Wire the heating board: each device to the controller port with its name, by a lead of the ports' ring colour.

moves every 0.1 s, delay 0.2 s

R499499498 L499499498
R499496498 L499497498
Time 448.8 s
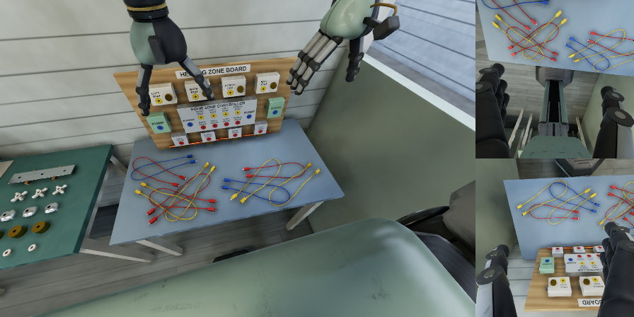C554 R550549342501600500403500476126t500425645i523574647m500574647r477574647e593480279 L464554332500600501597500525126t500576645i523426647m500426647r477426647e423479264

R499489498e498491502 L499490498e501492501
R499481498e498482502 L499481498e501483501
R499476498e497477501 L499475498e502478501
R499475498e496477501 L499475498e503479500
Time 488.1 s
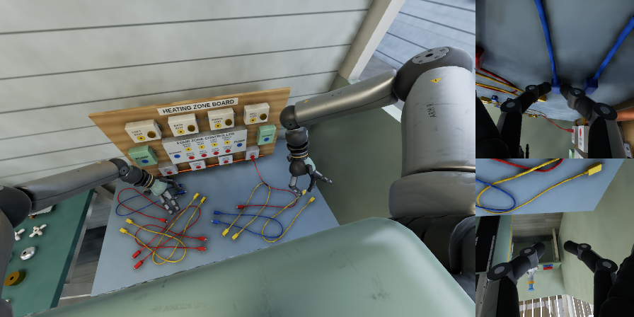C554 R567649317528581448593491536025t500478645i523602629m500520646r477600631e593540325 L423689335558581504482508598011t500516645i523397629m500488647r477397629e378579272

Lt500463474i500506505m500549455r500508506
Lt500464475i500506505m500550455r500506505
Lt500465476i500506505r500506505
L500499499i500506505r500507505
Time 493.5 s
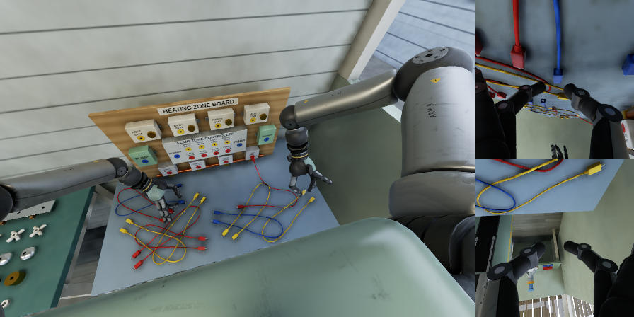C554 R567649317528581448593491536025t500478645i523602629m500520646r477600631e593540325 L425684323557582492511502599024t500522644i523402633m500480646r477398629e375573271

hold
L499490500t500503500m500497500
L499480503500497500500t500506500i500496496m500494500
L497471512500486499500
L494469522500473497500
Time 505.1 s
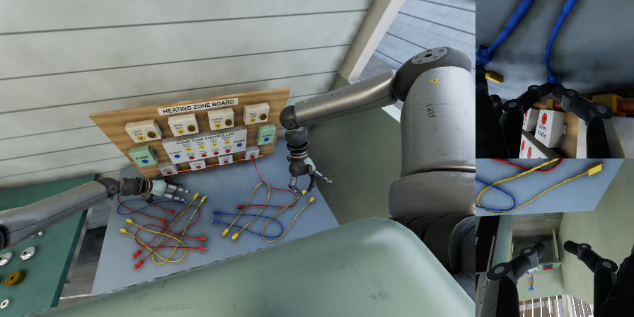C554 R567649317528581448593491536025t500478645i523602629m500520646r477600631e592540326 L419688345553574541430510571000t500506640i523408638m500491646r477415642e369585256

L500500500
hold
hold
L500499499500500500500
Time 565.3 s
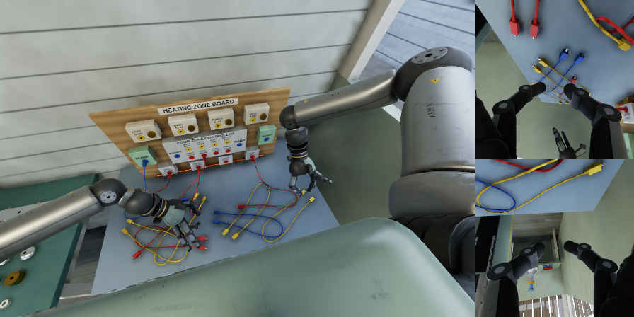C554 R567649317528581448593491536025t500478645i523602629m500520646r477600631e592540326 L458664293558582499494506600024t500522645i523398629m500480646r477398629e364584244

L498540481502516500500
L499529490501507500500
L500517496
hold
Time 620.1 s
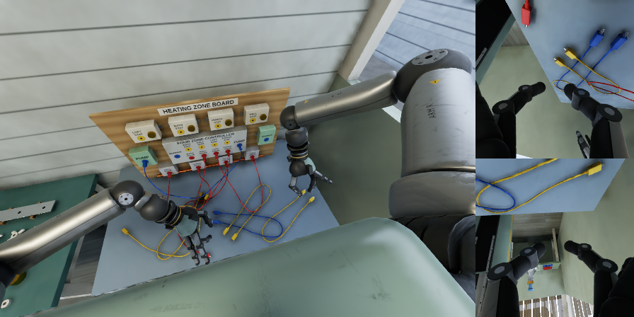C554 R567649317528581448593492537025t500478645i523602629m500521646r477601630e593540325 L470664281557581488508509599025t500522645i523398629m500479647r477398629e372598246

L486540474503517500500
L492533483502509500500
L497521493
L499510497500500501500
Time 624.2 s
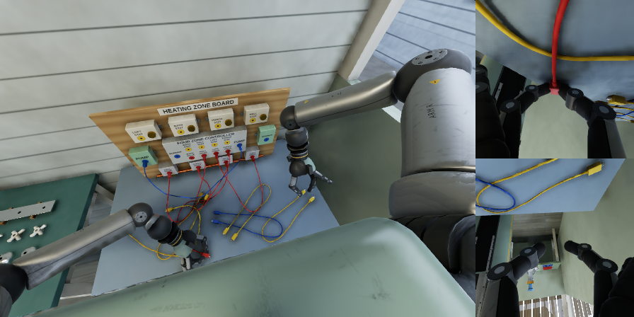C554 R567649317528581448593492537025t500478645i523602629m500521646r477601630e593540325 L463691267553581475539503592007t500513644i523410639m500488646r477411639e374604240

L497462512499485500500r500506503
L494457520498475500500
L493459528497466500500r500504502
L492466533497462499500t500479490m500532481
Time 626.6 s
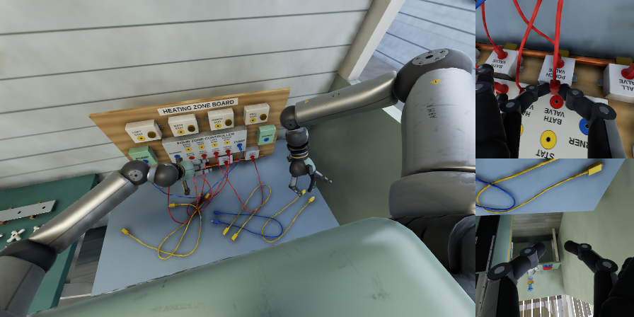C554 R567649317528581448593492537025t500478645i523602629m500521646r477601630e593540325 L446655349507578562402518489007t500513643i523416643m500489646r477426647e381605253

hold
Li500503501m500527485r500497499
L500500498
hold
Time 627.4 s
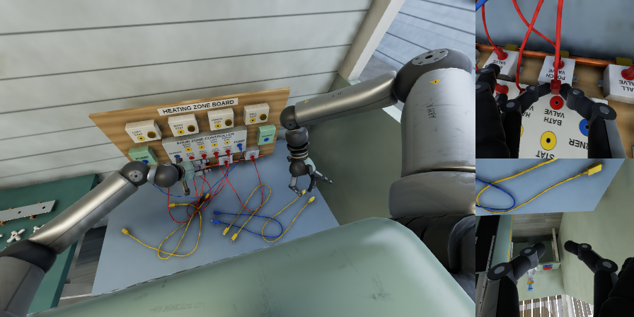C554 R567649317528581448593492537025t500478645i523602629m500521646r477601630e593540325 L446656349508578562402518489008t500515644i523421645m500489646r477423646e381605253

L496494511
L497495510500499500500
L498497508
L498499506
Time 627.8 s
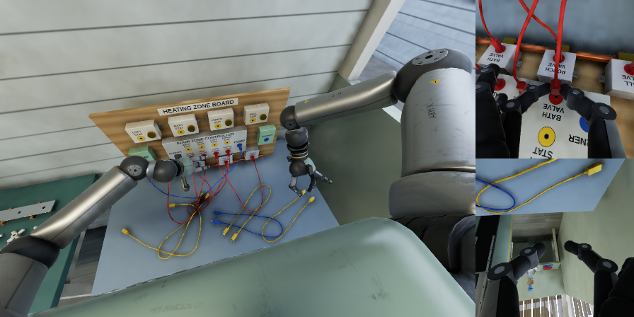C554 R567649317528581448593492537025t500478645i523602629m500521646r477601630e593540325 L444653353508578562403519488008t500515644i523421645m500489646r477423646e382605256

L498499504
L498499504
L498499505
L498499506
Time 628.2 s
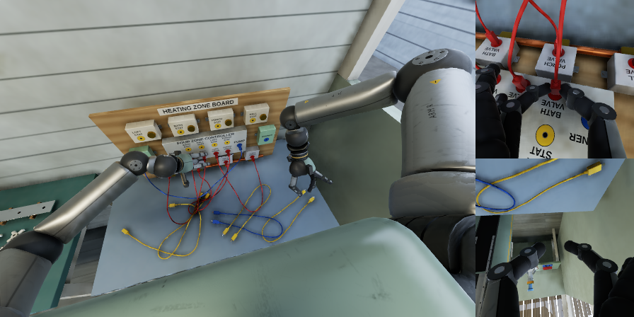C554 R567649317528581448593492537025t500478645i523602629m500521646r477601630e593540325 L443653356507578562403519487008t500515644i523421645m500489646r477423646e383604257

L498499507t500481491i500501500m500529483r500499499
L498500508t500477488m500534478
L498500509t500473485m500539473
L498500507t500470483m500543468
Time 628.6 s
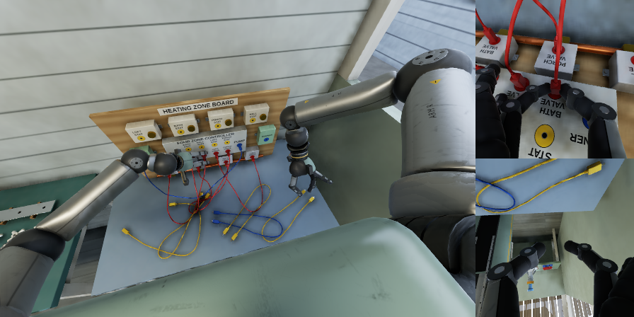C554 R567649317528581448593492537025t500478645i523602629m500521646r477601630e593540326 L443653358507578562403519488007t500514644i523422645m500489646r477423646e383604259

Lt500468480m500546462
Lt500465477m500549456
L498499505
hold
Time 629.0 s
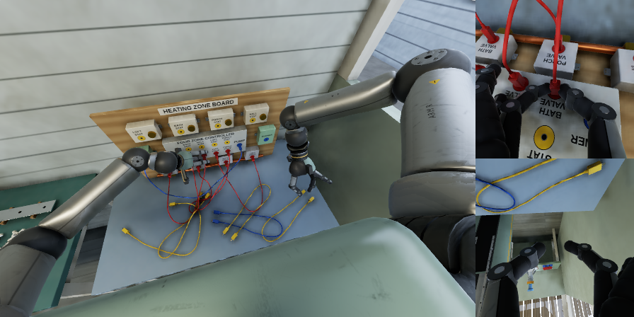C554 R567649317528581448593492537025t500478645i523602629m500521646r477601630e592541326 L443654360507579561403519488006t500513643i523423645m500489645r477423645e384604260

L499498502t500466478
L500498499
L500498497
L500497495
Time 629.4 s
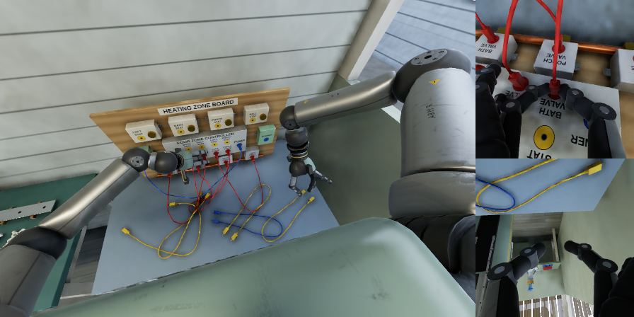C554 R567649317528581448593492537025t500478645i523602629m500521646r477601630e593540326 L443653360507578562403519487006t500513643i523423645m500489645r477423645e384604260

hold
hold
L500498497t500473485m500541470
L500498498t500490496m500517493
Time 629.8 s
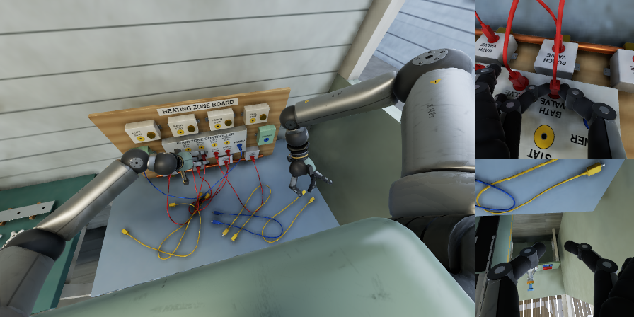C554 R567649316528581448593492537025t500478645i523602629m500521646r477601630e593540325 L443653358507578562403519487006t500513643i523423645m500489646r477423645e383604258

Lt500501500m500501500
Lm500499500
Lt500500499
Lt500500499m500500499
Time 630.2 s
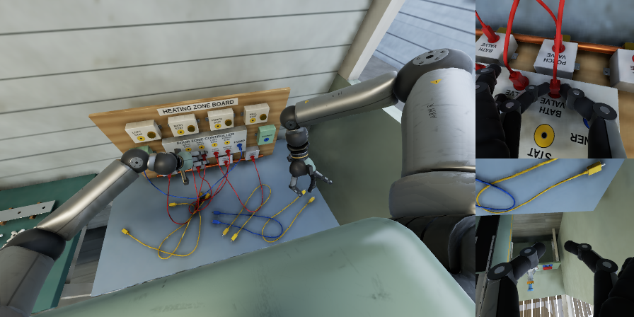C554 R567649316528581448593492537025t500478645i523602629m500521646r477601630e593540325 L443653358507578562403519487010t500515644i523423645m500487647r477423645e383604258

Lt500502500i500498499m500498499r500498499
Lt500506500i500491495m500494499r500491495
Lt500508501i500486493m500493500r500487493
Lt500506501i500482489m500495501r500482490
R498499498 L500499498t500502501i500486491m500498501
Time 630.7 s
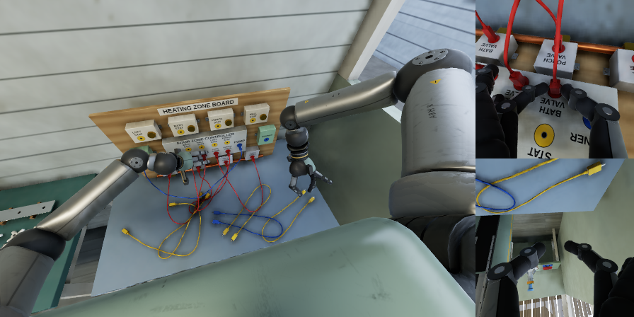C554 R567649317528581448593492537025t500478645i523602629m500521646r477601630e593540325 L443653358507578562403519487021t500520644i523415641m500481646r477415641e383604258

R492500496500501500500 L501495492i500490492r500490492
R482502493500504500500 L501490484500501500500i500493495r500494495
R467505487500510501500 L497485470500506500500e483490486
R453508482500517501500 L492482458500513500500
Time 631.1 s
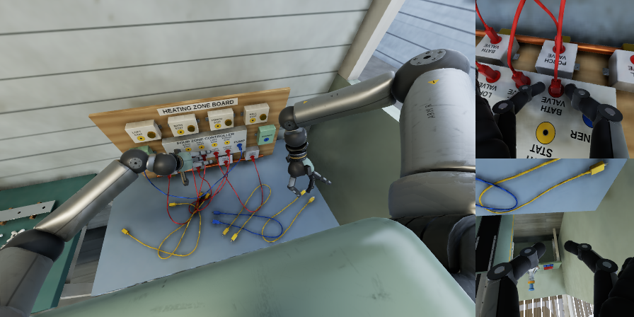C554 R565649316527581447593492535025t500478645i523602629m500521646r477601630e592541325 L443652356507578562403519488025t500522645i523401632m500479647r477402633e383604258

R443510479500521501500 L486484453500524500500
R437512477500522502500 L482488452500533501500r500499499
R437515477500522502500 L479492455500537501500
R438518478500523502500e489527504 L478495458500538501500
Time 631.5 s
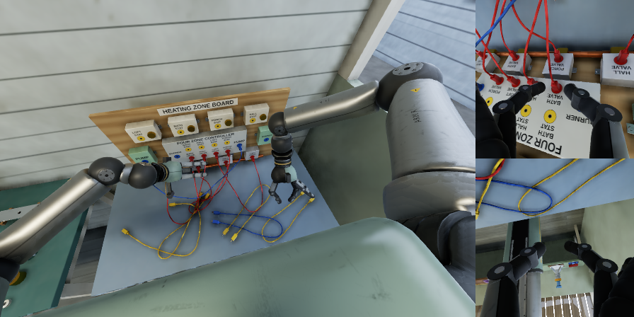C554 R540655307509581442600493507025t500478645i523602629m500521646r477601630e588550328 L439645337526578556404518520025t500522645i523398629m500479647r477398630e368594241

R439521479501523502500e488529503 L477497461500539501500r500498498
R440523479501522502500e487532501 L477498463500539501500r500498498
R441528479501522502500e482535501 L477499464500540500500
R444533480501521502500 L476500465501540500500
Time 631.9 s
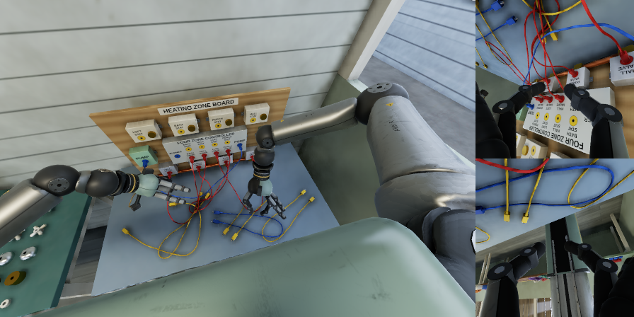C554 R512663298489581443596495474025t500478645i523602629m500521646r477601630e582562330 L430644319551579534429516569025t500522645i523398629m500479647r477399631e360581229

R452540483501517502500 L476502466501540500500
R463543486501513502500 L477502467501541500500e500489524
R479536492501507501500 L479502469501542500500e501483531
R493525498 L479501471501540501500e502479534
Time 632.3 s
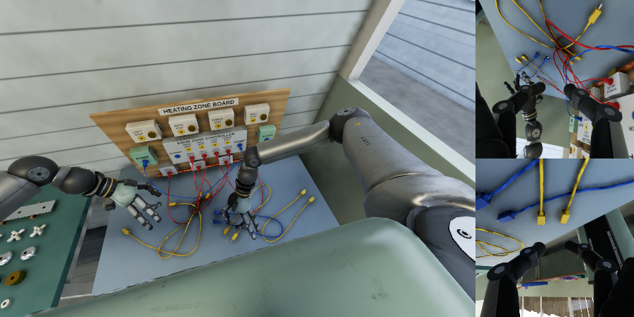C554 R493678291475581447588496452025t500478645i523602629m500521646r477601630e575575330 L421644305561579506473514595025t500522645i523398629m500479647r477399631e359577230

R499513500 L482502474501536501500e502473534
L485502477501532500500e503470532
L485502479501530500500e505469532
L484502477501534500500e509468535
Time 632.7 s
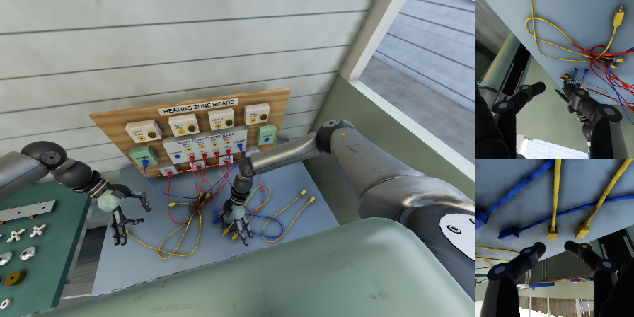C554 R489687290473581449586497449025t500478645i523602629m500521646r477601630e570583328 L412646293555580474527512596025t500522645i523398629m500479647r477399631e359568241

L482503476501537500500e512469536
L482504475501539500500e515471534
L484504476501540500500e519471534
L488503479501539500500e521470534
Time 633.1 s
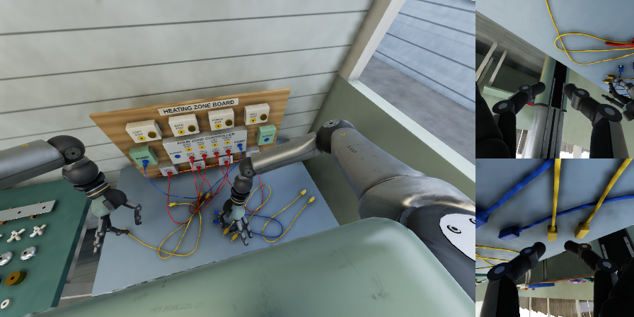C554 R489687290473582449586497449025t500478645i523602629m500521646r477601630e570583328 L404648283535580452571510569025t500522645i523398629m500479647r477399631e362554254

L490502483500536500500e521475531
L494500489500527500500e515486521
R501500499 L498500494500517500500e511495514
L500500498500508500500
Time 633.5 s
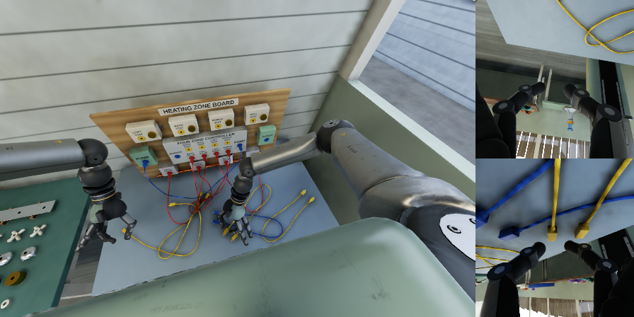C554 R489687290473582449586497449025t500478645i523602629m500521646r477601630e570583328 L398649275506581441597509522025t500522645i523398629m500479647r477399631e369542267

hold
L501499499
hold
hold
hold
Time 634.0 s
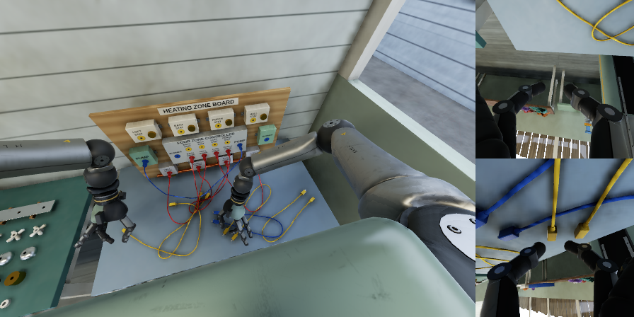C554 R489686290473582449586497449025t500478645i523602629m500521646r477601630e570583328 L398649274499581441599509511025t500522645i523398629m500479647r477399631e372540270

L502499499
hold
L502499499
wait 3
R500503500501501500500
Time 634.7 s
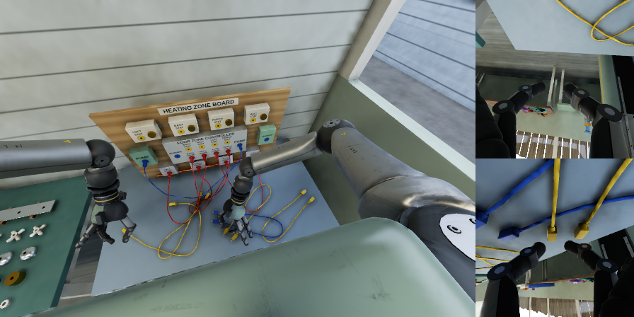C554 R489686290473582449586497449025t500478645i523602629m500521646r477601630e570583328 L398649274499581441599509511025t500522645i523398629m500479647r477399631e371540270

R500506501501502500500
R501507501
R501507501
R500506500
R500504499
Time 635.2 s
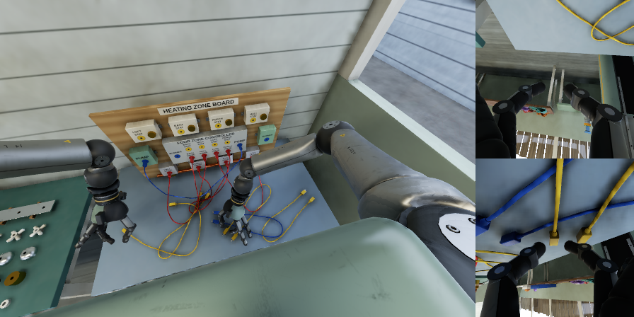C554 R489689290472582450585497448025t500478645i523602629m500521646r477601630e570584327 L398649274499581441599509511025t500522645i523398629m500479647r477399631e372540270

R501502499
R501502500500501501500
hold
R501500499500500500500
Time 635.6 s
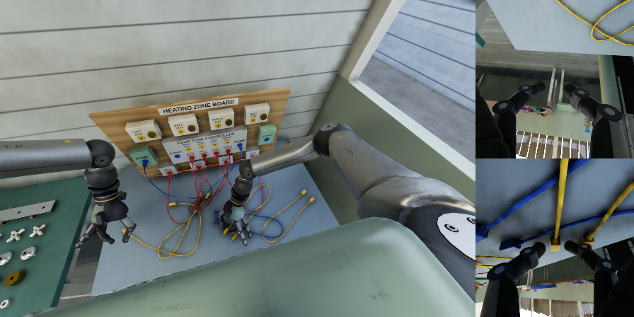C554 R489691291472582450585497447025t500478645i523602629m500521646r477601630e569586327 L398649274499581441599509511025t500522645i523398629m500479647r477399631e372540270

hold
Rt500503500m500497500
Rt500504500m500495500
Rt500504500
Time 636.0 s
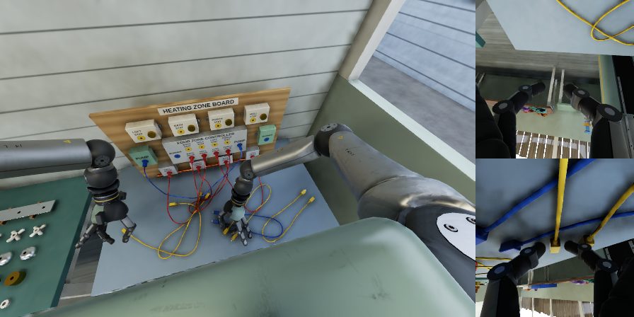C554 R489691290471582450585497447025t500478645i523602629m500521646r477601630e569586327 L398649274499581441599509511025t500522645i523398629m500479647r477399631e371540270

Rt500504500m500495500
Rt500504500m500495500
Rt500504500m500495500
Rt500504500m500495500
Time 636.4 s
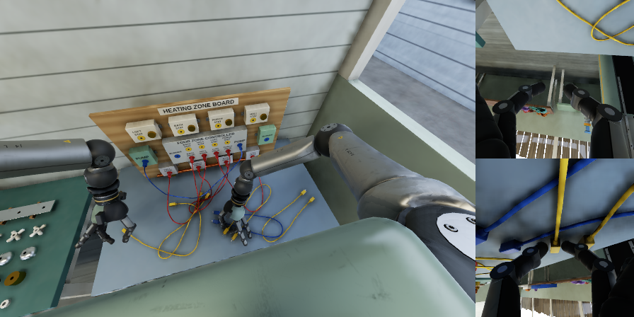C554 R489691291471582450585497447016t500482645i523602629m500516646r477601630e569586327 L398649274499581441599509511025t500522645i523398629m500479647r477399631e371540270

Rt500506498m500490496r500501499
Rt500520490i500498502m500468482r500499501
Rt500533479i500496504m500453462r500496504
Rt500536475i500494505m500451456r500493506
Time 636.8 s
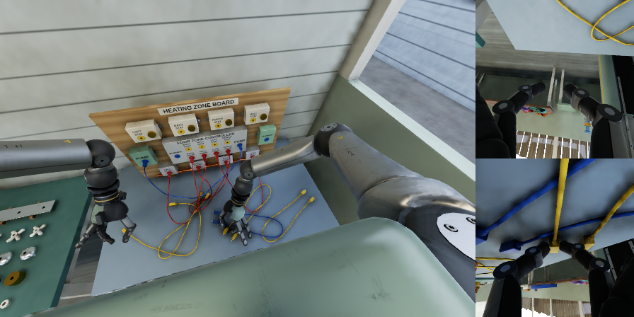C554 R489691291471582450585497447009t500485645i523602629m500512646r477601631e569586327 L398649274499581441599509511025t500522645i523398629m500479647r477399631e372540270

Rt500536475i500494505m500450456r500492506
Rt500535476i500494505
Ri500493505r500494504
Ri500493504r500494504
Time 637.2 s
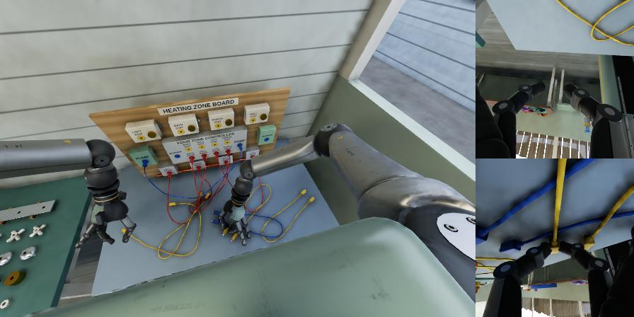C554 R489691291471582450585497447006t500487643i523597633m500511646r477595636e569586327 L398649274499581441599509511025t500522645i523398629m500479647r477399631e372540270

R501494500i500493504r500494504
R501486500i500493504r500495503
R502473504500505500500i500493504
R504460509499515499500i500494503
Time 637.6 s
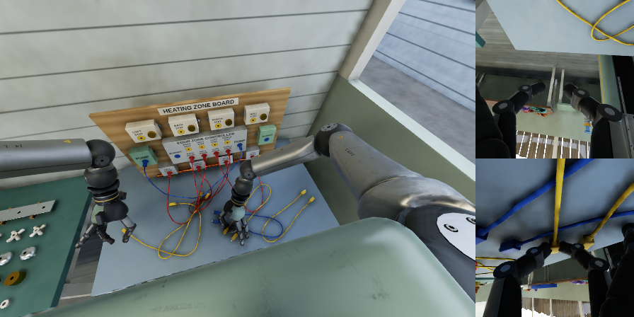C554 R489691291471582450585497447006t500487643i523589639m500511646r477588641e569586327 L398649274499581441599509511025t500522645i523398629m500479647r477399631e372540270

R506453515498525499500i500494503r500498501
R507453521498534499500e551481488
R507458525497539499500i500496502r500498501e550483484
R507463528497541500500e545487481
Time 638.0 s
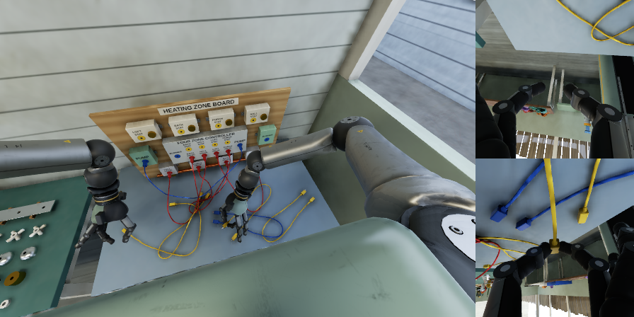C554 R490673296460582458567495426006t500487643i523581643m500511646r477584643e588577324 L398649274499581441599509512025t500522645i523398629m500479647r477399631e372540270

R506467530496542500500
R505471532496542501500 L500499500
R504475532497541501500t500534477r500498501
R504476534497542501500
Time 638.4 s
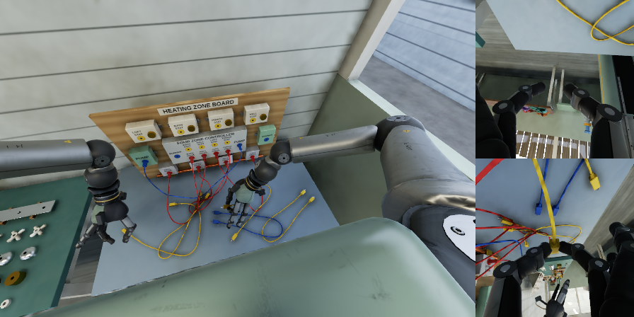C554 R491658310443581486512491401006t500487643i523578645m500511646r477583643e604573316 L398649274499581441599509512025t500522645i523398629m500479647r477399631e371541270

R503478536497542502500e504495498
R502481537497541502500e494495506
R500483540497541502500e484496514
R499485543498540503500e474498518
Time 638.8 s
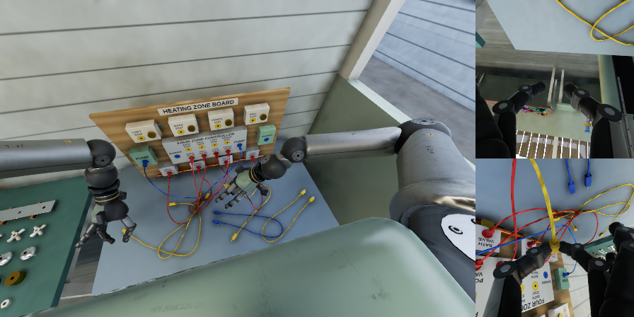C554 R493649324442580516458487410006t500487643i523578645m500511646r477581644e608571314 L398649274499581441599509512025t500522645i523398629m500479647r477399631e371541270

R497487547499537503500e468496522
R495490549499530502500
R495494543499520501500
R496497530
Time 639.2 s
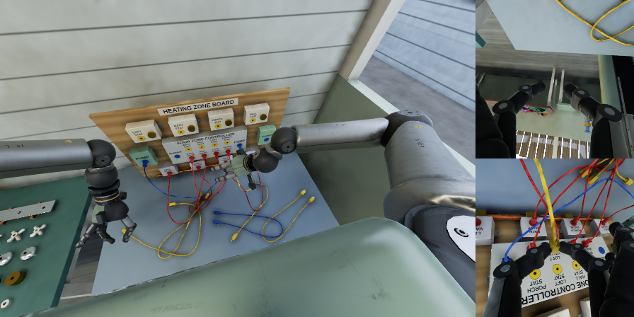C554 R493643344457579544416483448006t500487643i523578645m500511646r477581644e599569321 L398649274499581441599509511025t500522645i523398629m500479647r477399631e371541270

R498499517500502500500
hold
hold
hold
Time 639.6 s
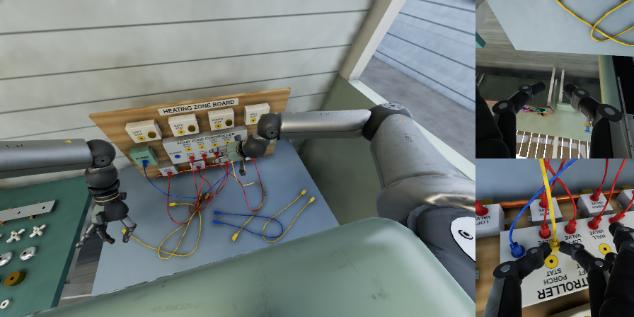C554 R491641358464579550408481464006t500487643i523578645m500511646r477581644e592569325 L398649274499581441599509511025t500522645i523398629m500479647r477399631e372541270

R500500499
R500499502
R500497505
R501495508
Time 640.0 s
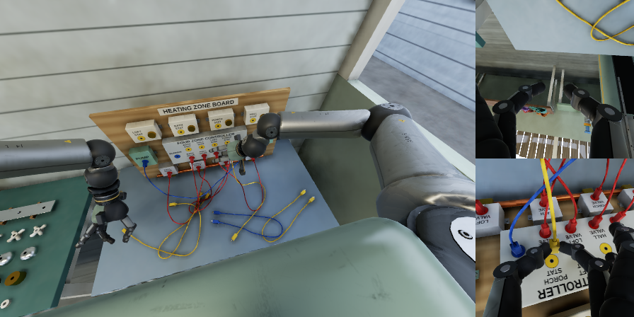C554 R491641359464579550408481464006t500487643i523578645m500511646r477581644e592569325 L398649274499581441599509511025t500522645i523398629m500479647r477399631e371541270

R500494510501501500500
R500495510
R499497509
R499498507
